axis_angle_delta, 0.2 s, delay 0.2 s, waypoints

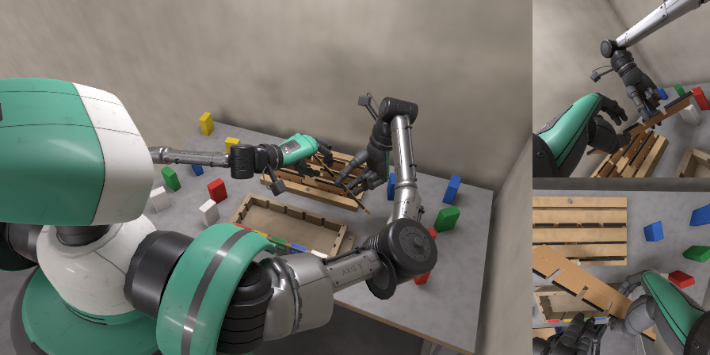R 485 -243 153, -65 54 -54, 41 -35 -84, 45, tips 15 16 124, 24 76 126, 6 76 125, -10 43 56, -22 42 51. L 484 -181 197, 40 -34 -85, -70 47 -53, 20, tips 15 -29 124, 23 -65 125, 6 -64 125, -10 -40 66, -22 -39 60. Base. Camera -146 -391 882, 59 34 -73, 42 -90 -8

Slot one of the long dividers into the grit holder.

right position: 0.0 0.0 0.0; rotation: 0.02 -0.90 0.44 0.1; gripper: 3.1; thumb: 0.1 1.4 -0.3; index: -0.1 -0.7 -0.1; middle: 0.0 -0.8 -0.2; ring: 0.0 0.0 0.0; little: 0.0 0.0 0.0
left position: 0.1 -0.2 -0.2; rotation: 0.60 0.35 0.71 0.4; gripper: 1.5; thumb: 0.0 -0.4 -0.1; index: 0.0 0.2 0.0; middle: 0.0 0.2 -0.1; ring: 0.0 0.1 0.0; little: 0.1 0.0 -0.1
base: 0.0 0.0 0.0
